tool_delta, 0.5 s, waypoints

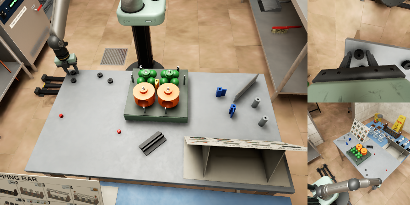R -552 897 869, 0 100 0, 99 0 16, 45. Base. Camera 912, -6 82 57, 100 7 0

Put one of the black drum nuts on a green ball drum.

R496508483500500497475 B500500500
